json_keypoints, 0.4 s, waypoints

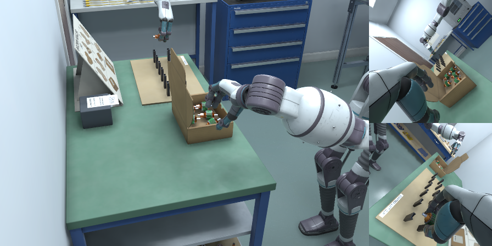R 756 -612 1018, 24 -9 -97, 4 100 -8, 30, tips 22 36 152, 34 86 154, 9 87 154. L 757 184 1050, 34 -35 -87, 1 93 -37, 62, tips 21 -17 153, 34 -99 154, 9 -99 154. Base. Camera 1107 1102 1656, -22 -81 -55, -96 26 0
{"right": {"points": [727.3, -601.7, 1134.0, 754.7, -637.1, 1019.9, 756.5, -587.5, 1015.8], "thumb": [21.9, 36.3, 152.0], "index": [33.5, 86.0, 154.4], "middle": [9.1, 87.0, 153.6]}, "left": {"points": [716.0, 226.2, 1154.1, 757.0, 222.0, 1034.2, 756.5, 145.8, 1064.8], "thumb": [20.8, -16.5, 153.0], "index": [33.7, -99.1, 154.5], "middle": [9.2, -99.0, 154.4]}, "base": [0.0, 0.0, 0.000]}

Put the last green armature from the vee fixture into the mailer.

{"right": {"points": [722.5, -454.9, 1136.1, 750.5, -481.5, 1021.1, 752.8, -446.3, 1019.0], "thumb": [24.1, 64.1, 142.6], "index": [31.7, 71.1, 150.8], "middle": [8.6, 72.7, 148.6]}, "left": {"points": [715.5, 226.7, 1154.8, 756.6, 222.6, 1034.9, 756.0, 146.2, 1065.6], "thumb": [20.9, -17.0, 153.0], "index": [33.7, -98.5, 154.6], "middle": [9.1, -98.9, 154.3]}}
